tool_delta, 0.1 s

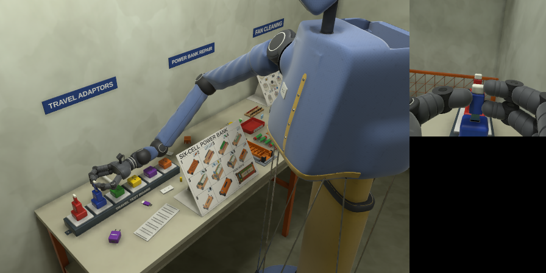R -485 967 1154, -68 1 -74, -74 -4 68, 12, tips 0 -19 157, 15 16 159, -15 16 159. Base. Camera 1134, -1 54 84, 100 1 0

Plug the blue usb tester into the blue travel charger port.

R497500501500500500488t500511494i500490496m500489494 B500500500
